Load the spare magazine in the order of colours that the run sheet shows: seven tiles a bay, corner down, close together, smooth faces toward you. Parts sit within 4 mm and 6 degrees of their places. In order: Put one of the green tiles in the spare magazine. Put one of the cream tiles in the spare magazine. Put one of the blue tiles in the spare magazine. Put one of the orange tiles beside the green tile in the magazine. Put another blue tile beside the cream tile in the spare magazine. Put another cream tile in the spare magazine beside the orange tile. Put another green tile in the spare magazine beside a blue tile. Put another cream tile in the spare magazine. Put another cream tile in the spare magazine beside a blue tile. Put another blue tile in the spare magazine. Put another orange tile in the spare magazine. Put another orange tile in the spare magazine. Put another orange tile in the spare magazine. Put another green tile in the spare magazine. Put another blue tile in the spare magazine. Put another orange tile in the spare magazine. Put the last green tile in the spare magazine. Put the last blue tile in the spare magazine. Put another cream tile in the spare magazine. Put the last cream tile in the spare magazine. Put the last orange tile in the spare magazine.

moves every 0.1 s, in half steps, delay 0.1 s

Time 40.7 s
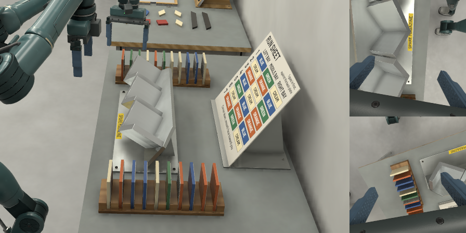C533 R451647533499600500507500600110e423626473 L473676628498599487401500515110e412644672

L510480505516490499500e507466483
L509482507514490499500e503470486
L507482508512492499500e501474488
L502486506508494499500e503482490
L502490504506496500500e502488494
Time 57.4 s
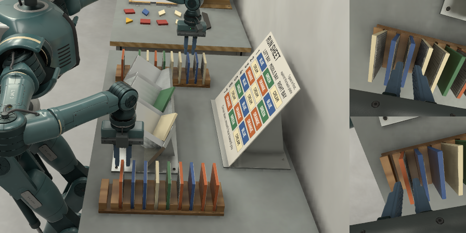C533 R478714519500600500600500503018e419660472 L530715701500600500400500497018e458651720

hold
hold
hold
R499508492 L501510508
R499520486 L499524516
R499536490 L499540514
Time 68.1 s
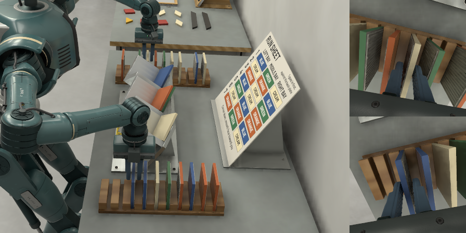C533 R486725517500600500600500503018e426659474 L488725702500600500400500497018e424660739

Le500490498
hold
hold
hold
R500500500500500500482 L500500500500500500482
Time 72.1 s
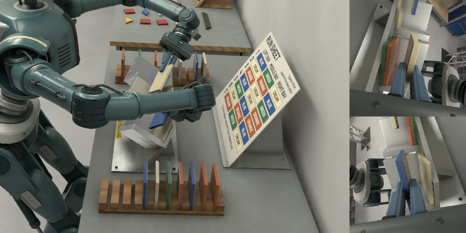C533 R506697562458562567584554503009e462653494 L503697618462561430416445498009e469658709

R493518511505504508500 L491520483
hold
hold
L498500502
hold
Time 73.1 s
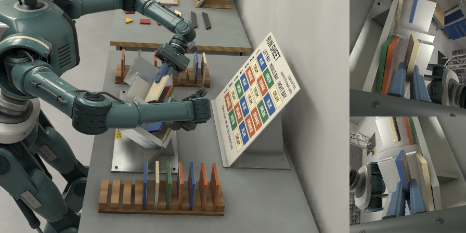C533 R505704564457558569582557502009e462658493 L500704615462558428418443498009e469663708

R492522499 L492522501
R494512498 L494512500
R496504500
hold
hold
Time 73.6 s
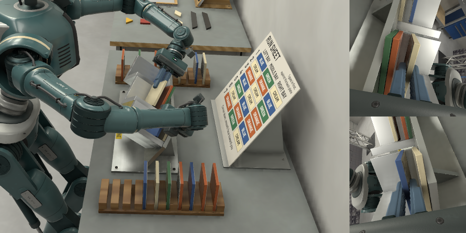C533 R503709564458558570582557502009e462660493 L499709615462558428418443497009e469665708

hold
R500500500500500500514 L500500500500500500514
R500500500500500500509 L500500500500500500509
hold
hold
R503494492 L503492508
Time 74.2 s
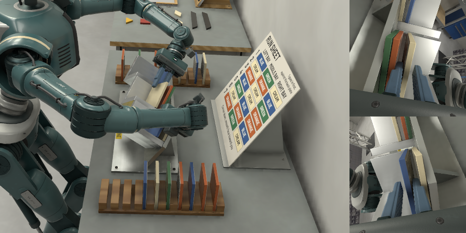C533 R503709564458558570582557502018e462660493 L499709615462558428418443497019e469665708

R513482479 L512480523
R521468458498498498500e498482500 L523466544
R526460440494494494500e496474500 L531456566504502496500e489474519
R521468434487492489500e496474498 L534458584509506491500e485464517
R510486443483488483500 L535466594515510485500
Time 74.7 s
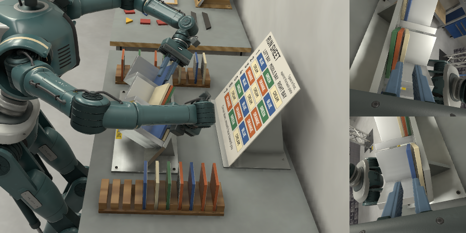C533 R508702554458561567583555502018e461657493 L504701626462560430417445497018e467662711

R502506450479486479500 L531480596521514481500
R501516456476486478500 L529488596525514478500
R503520458474488478500 L521502595527512478500
R503520458474488478500 L515514593529512478500e479478519
R503520458474490478500 L509522596529510478500e476478524
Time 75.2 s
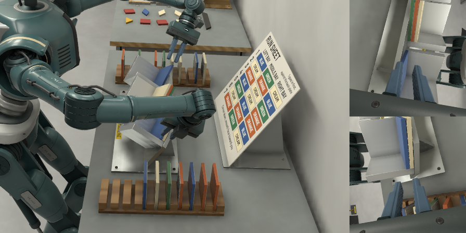C533 R509704542465580548592539503018e458652491 L512698651468579447408461497018e463655715

R503520458474492476500 L505528596531510480500
R505520458474492478500 L503534594531508480500
R507518457474492478500 L503536594531506480500
R505518458474494478500 L501536596529506480500
R505516458474496478500 L501534596531506480500
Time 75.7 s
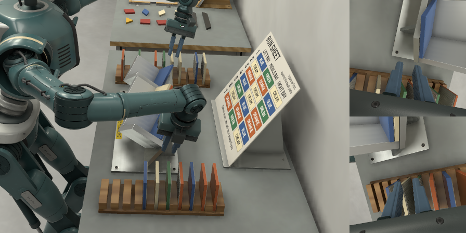C533 R510710531480595525598520503018e453650487 L513706676482594473402480497018e456652722

R505516460474496478500 L500532592529504480500e464496527
R505516462475496480500 L502530588527502482500
R504514468479498483500 L501526576523500484500
R504508474485500485500 L500520558519500487500
R503504484489500491500 L501514536513500491500
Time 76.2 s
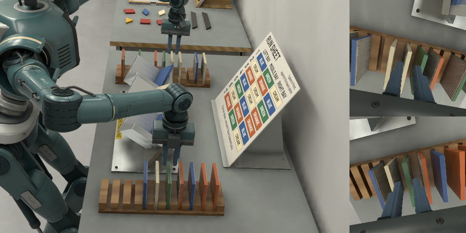C533 R511714521497600504600503503018e448650483 L513714698497600496400497497018e446652729

R501502492 L501506516
hold
hold
hold
hold
R500508494 L500508506
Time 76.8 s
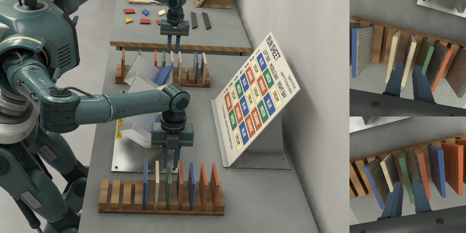C533 R511714519500600500600500503018e447650483 L513715702500600500400500497018e444653731

R499520488 L499520514
R499536488e498504498 L499536512
R500546496 L500546504
R500540500 L500542500
R500530500 L500528500
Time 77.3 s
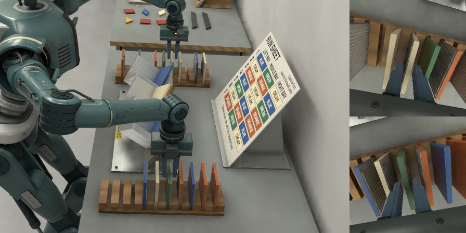C533 R511723518500600500600500503018e447652482 L513724703500600500400500497018e444656731

L500514500
R500504500
hold
hold
R500500500500500500482 L500498500500500500482
hold
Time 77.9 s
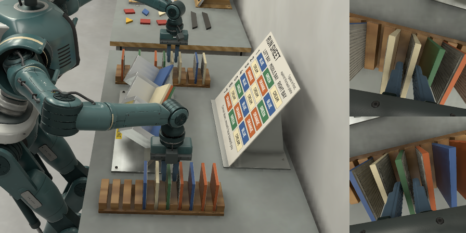C533 R511725517500600500600500503018e447652483 L513725703500600500400500497018e444656731

hold
hold
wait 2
R500494500 L502494500
R500482500 L500482500
R500468500 L500468500
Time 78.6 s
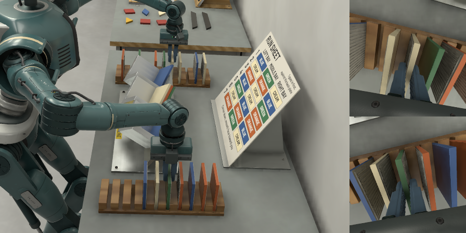C533 R511724517500600500600500503009e447652482 L513725704499600500400499497009e444656731

R500458500 L500458500
R502444500 L500444498e494476500
R502422500 L500422498
R500426500 L500426500
R498458500 L500458500
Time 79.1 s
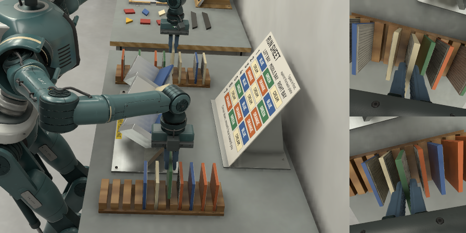C533 R511709517500600500600500503009e445648482 L513710703500600500400500497009e443651731

hold
hold
hold
R501490510504500504500 L499480486494500502500
R501480520511500507500 L500460470486500507500
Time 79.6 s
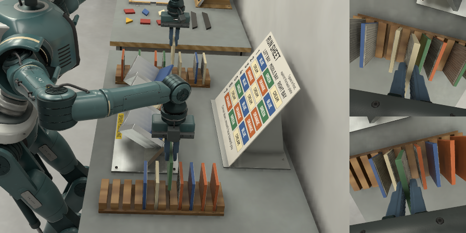C533 R511706517500600500600500503009e445648482 L513707703500600500400500497009e443650731

R502468532517500513500 L500436450479498514500
R501460540521500517500 L500426436473498518500
R499456546523500518500e525482520 L492426418469498520500e532476474
R495458544525502520500e523484518 L486438411469496520500e526480476
R493462545523504520500 L479454401471496520500e525490478
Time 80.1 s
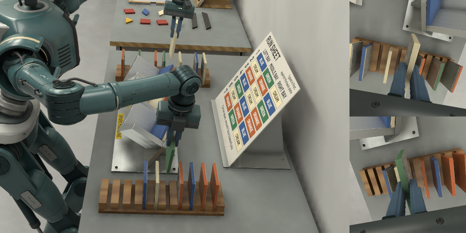C533 R511698526488598516599512504009e450645486 L513692689487597480401487497009e449646726

R493466547523506520500 L477466395471496522500e527498478
R493470549523506518500 L478480391473494522500e527502478
R494470551523506518500 L484490389473492520500
R494476553521508521500 L488500389475492518500
R496478556521510521500 L494504388475490516500
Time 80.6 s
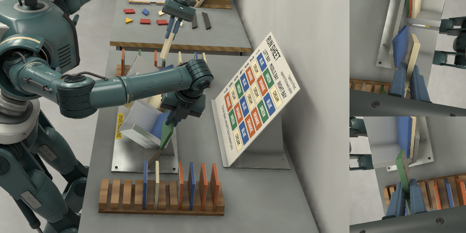C533 R509689539472589537596528504009e456644490 L507684662472586456406467497009e456646720

R496486558523510520500 L496508388475490516500
R492494557523510518500 L496512390477490516500e532518470
R490512557521512519500 L492520392479490516500e528522472
R486528553519512521500 L485530399481488515500e523530478
R481542549519510521500 L478544411483490515500e519536483
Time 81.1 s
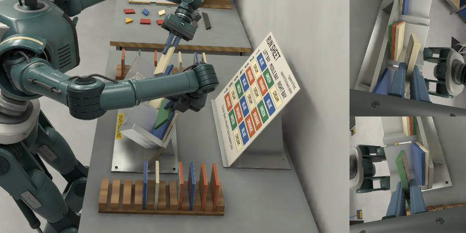C533 R508687554462573556590544503009e460648493 L506687633465570438412453497009e465651712

R479546544517510517500 L475550428487492513500e513534487
R482542531513510513500e498522494 L476546448491494511500
R486534523509506511500 L482534465493496509500
R491518513 L491520483
R496506504502502502500 L496510494
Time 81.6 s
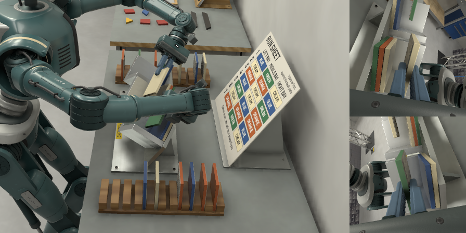C533 R503699564457558569582557502009e461655493 L499698615462558428418442497009e469659709

hold
hold
hold
hold
R496514500 L498514500
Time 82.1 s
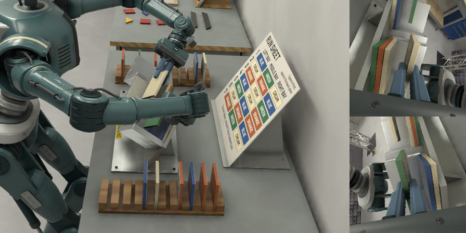C533 R503699564458558569582557502009e461655492 L499699615462558428418443497009e469659709

R494530498 L494530500
R492536499 L490538501
R492530499 L492532501
R492522499 L492522501
R494512498 L494512500
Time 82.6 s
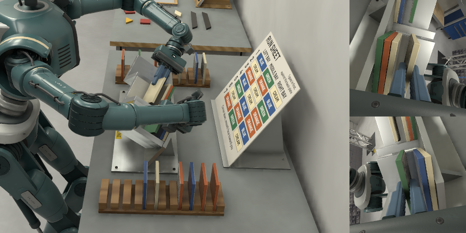C533 R502706564458558569582557502009e460658491 L497707615462558428418443497009e468663709

L496504500
hold
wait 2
R500500500500498500514 L500500500500500500514
R500500500500498500509 L500500500500500500509
hold
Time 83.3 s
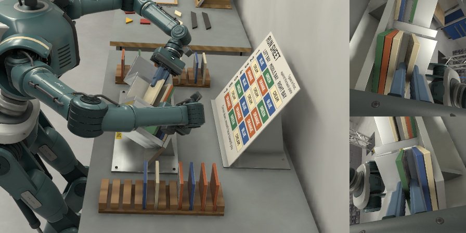C533 R501707564457558569582557502011e460658491 L497707615462558428418443497012e468663710

hold
R504494494 L503492508
R513482479 L510480523
R521470460498500498500 L523466544502500498500
R524466440494496494500 L533456566504502496500
